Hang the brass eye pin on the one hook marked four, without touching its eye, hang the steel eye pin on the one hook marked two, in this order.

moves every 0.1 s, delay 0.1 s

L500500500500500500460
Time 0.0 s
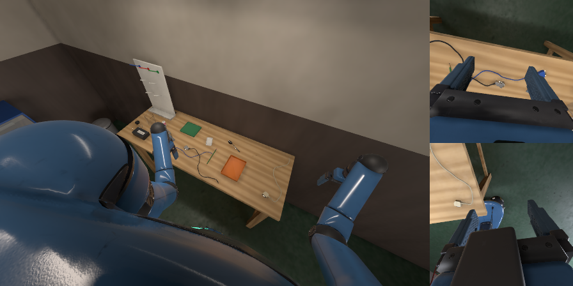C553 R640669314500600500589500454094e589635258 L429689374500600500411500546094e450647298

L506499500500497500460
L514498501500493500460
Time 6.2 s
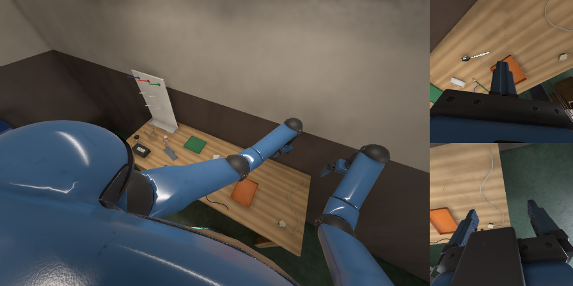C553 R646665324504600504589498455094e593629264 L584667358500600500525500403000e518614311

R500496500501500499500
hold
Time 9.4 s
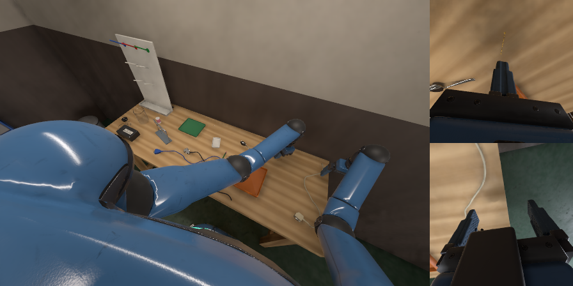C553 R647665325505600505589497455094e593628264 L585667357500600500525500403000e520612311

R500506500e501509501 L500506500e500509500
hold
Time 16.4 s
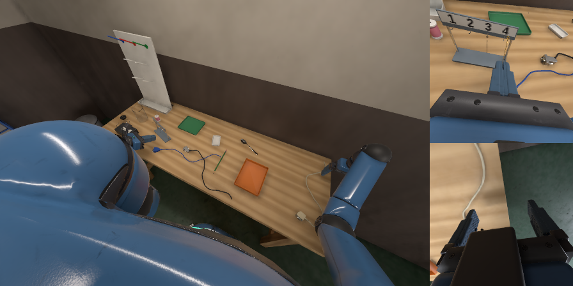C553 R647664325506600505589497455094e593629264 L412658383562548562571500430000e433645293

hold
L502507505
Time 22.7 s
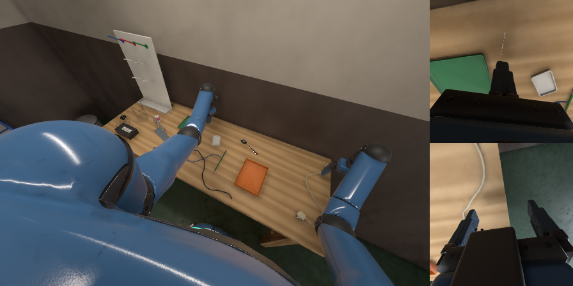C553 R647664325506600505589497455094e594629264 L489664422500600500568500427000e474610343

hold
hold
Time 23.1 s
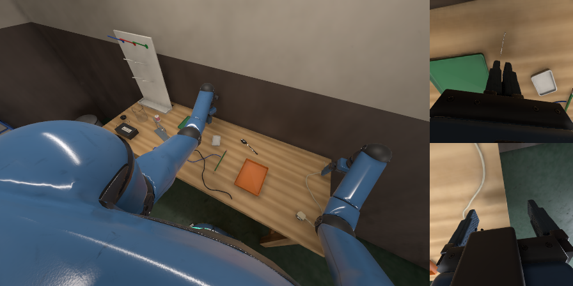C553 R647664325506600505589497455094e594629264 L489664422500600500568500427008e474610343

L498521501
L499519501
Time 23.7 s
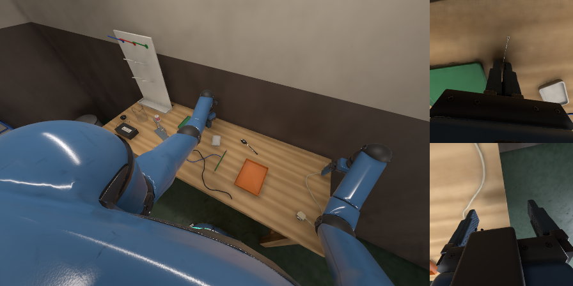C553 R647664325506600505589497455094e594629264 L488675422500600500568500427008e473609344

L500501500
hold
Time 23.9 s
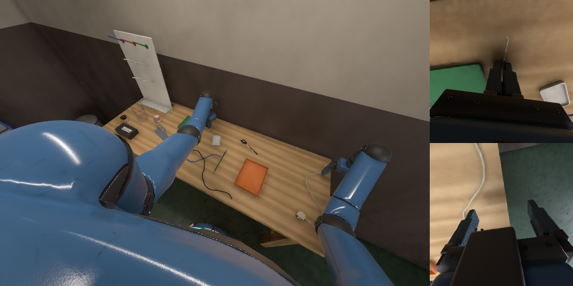C553 R647664325506600505589497455094e594629264 L488676422500600500568500427008e473609345

hold
L500501500500501500497
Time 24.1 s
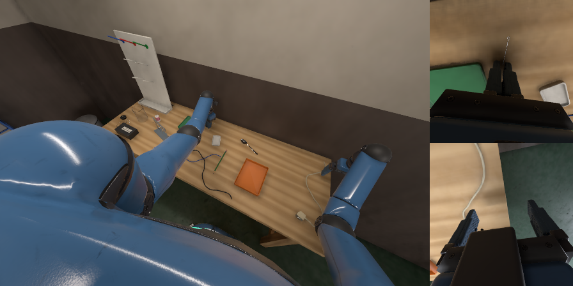C553 R647664325506600505589497455094e594629264 L488676422500600500568500427008e473609344

hold
hold
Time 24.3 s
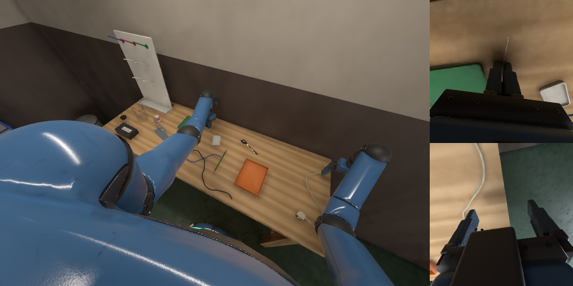C553 R647664325506600505589497455094e594629264 L488676422500600500568500427008e473609344

hold
hold
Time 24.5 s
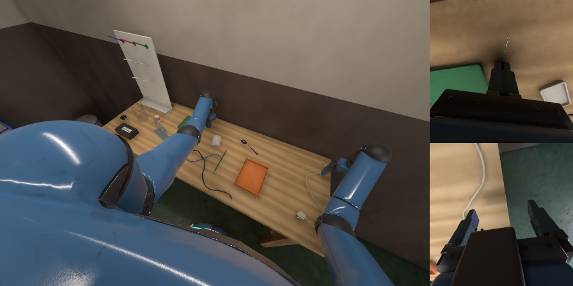C553 R647664325506600505589497455094e594629264 L488676422500600500568500426001e473609344

hold
hold
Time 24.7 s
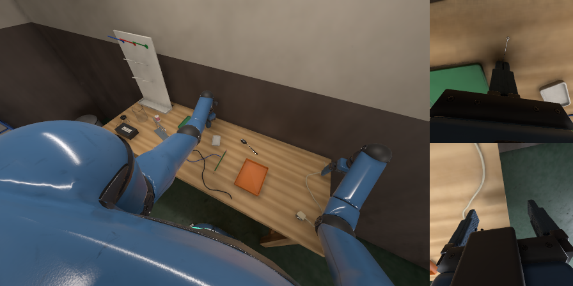C553 R647664325506600505589497455094e594629264 L488675422500600500568500426001e473609344

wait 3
L500499500
L500496500
L500491500
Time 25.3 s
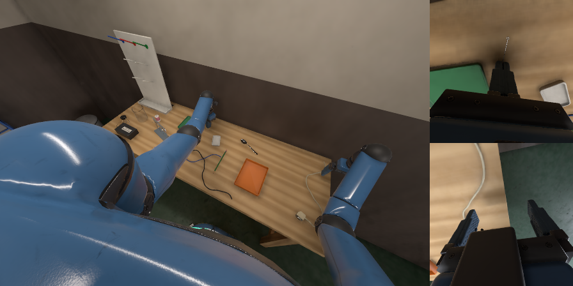C553 R647664325506600505589497455094e594629264 L488675422500600500568500426001e473609344

L500487499
L500485499
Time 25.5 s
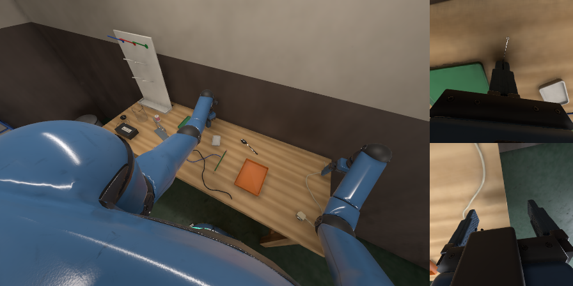C553 R647664325506600505589497455094e594629264 L488674422500600500568500426001e473609344

L500486500
L500492500
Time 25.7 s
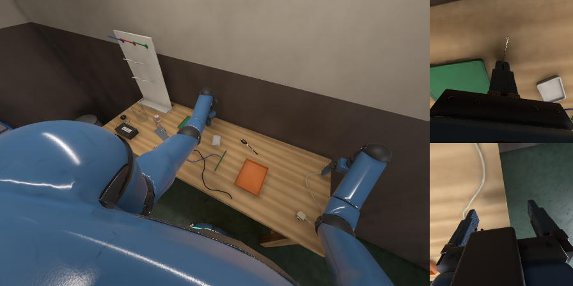C553 R647664325506600505589497455094e594629264 L488670422500600500568500426001e473610344

L500497500
hold
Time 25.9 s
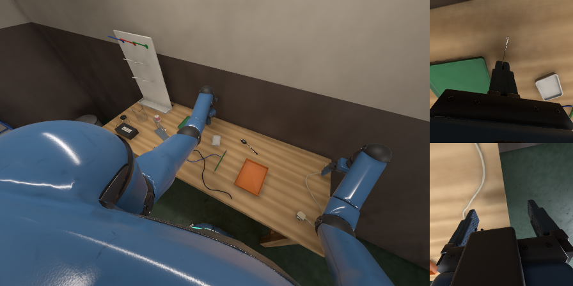C553 R647664325506600505589497455094e594629264 L488668422500600500568500426001e473610344

hold
L492497496500499494500
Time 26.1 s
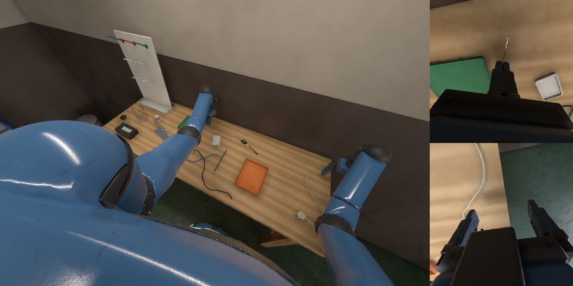C553 R647664325506600505589497455094e594629264 L488668422500600500568500426001e473610344

L482493493500498488500
L469485493500498484500
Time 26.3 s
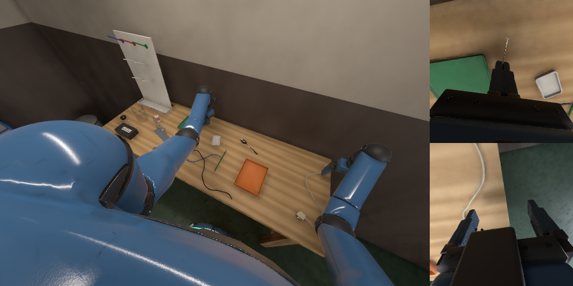C553 R646664325505600505589497455094e593629264 L486667421506600500568496427001e471611343

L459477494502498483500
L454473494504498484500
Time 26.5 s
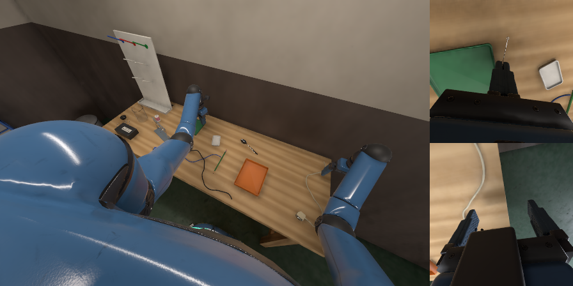C553 R647664325505600505589497455094e594629264 L478663420519598501568488428001e465616341

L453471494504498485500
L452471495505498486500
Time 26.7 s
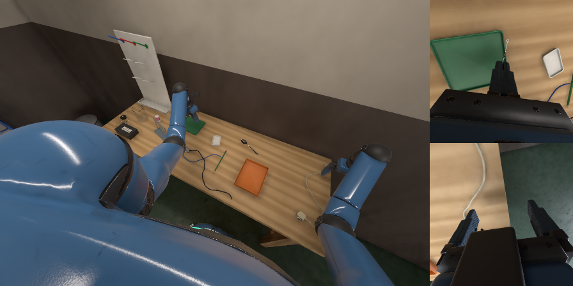C553 R647663325506600505589497455094e594629264 L468657418530595505568482429001e457619338

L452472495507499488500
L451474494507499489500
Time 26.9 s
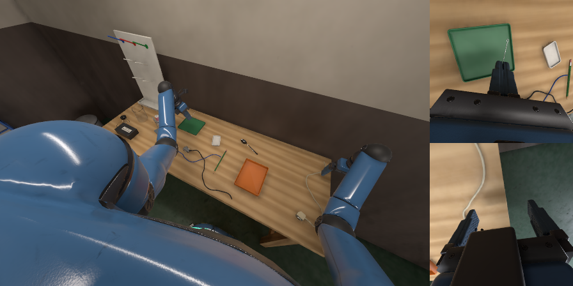C553 R647664325506600505589497455094e594629264 L457651417540591510567479429001e449620337

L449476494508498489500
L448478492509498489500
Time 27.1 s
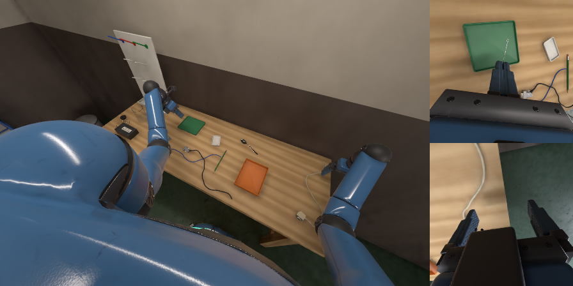C553 R647664325506600505589497455094e594629264 L446645416547587516566478428001e441621335

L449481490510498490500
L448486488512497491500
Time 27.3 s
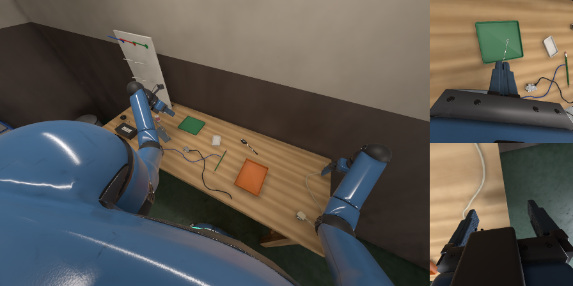C553 R647664325506600505589497455094e594629264 L435640414554581523565478427001e434621332

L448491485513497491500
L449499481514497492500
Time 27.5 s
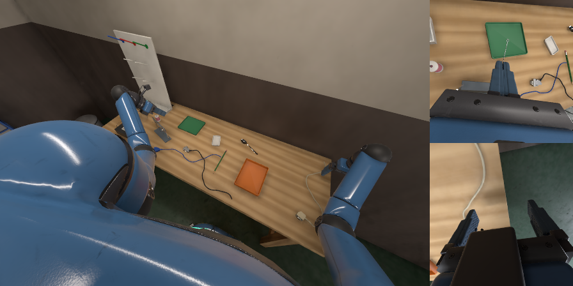C553 R647664325506600505589497455094e594629264 L423638411558575532565481427001e427622328

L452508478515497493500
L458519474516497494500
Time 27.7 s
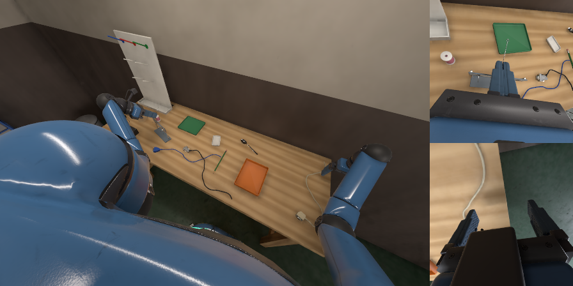C553 R647664325506600505589497455094e594629264 L412638406562567542566485426001e421624323

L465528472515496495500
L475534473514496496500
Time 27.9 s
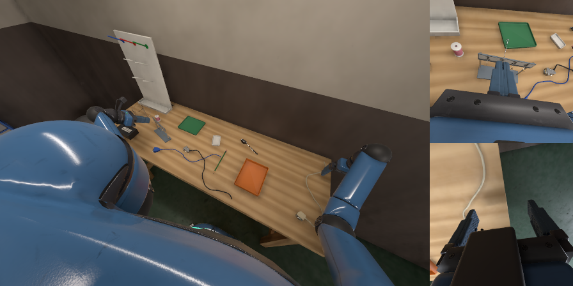C553 R647663325506600505589497455094e594629264 L403643400563558551567491427001e418628315

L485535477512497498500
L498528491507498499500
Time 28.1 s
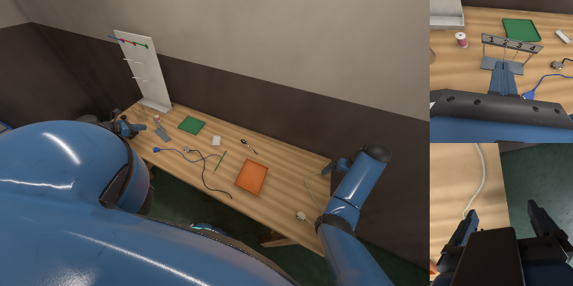C553 R647663325506600505589497455094e594629264 L398651394563551559569497428001e418633308

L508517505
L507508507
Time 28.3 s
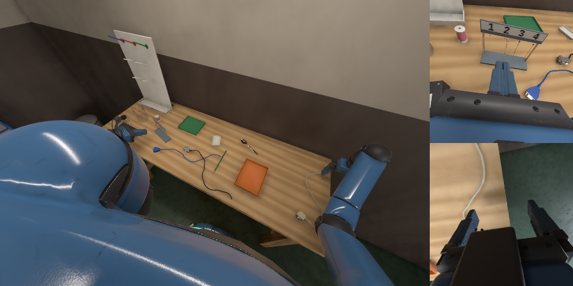C553 R647663325506600505589497455094e594629264 L398656394563548561570500429001e420636304

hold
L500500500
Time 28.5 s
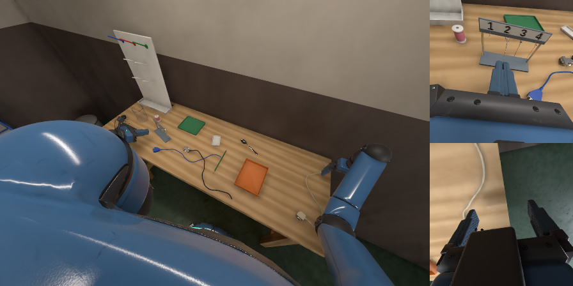C553 R647664325506600505589497455094e594629264 L399658395563548561570500429001e420636304

hold
L501500500
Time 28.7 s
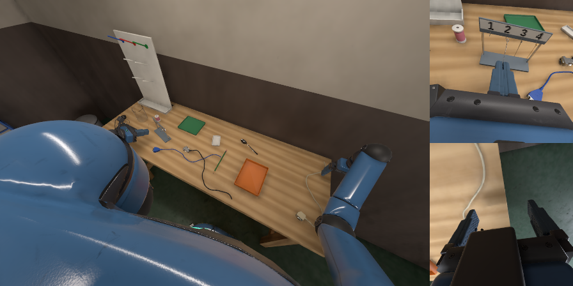C553 R647664325506600505589497455094e594629264 L399658395563548561570500429001e421636304

L505504504
L508508507
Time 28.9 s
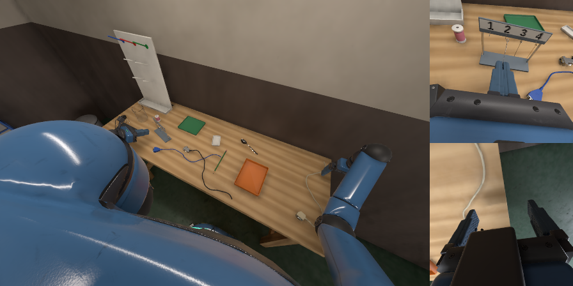C553 R647663325506600505589497455094e594629264 L400658395563548561570500429001e421636304

L509509508
L509509508
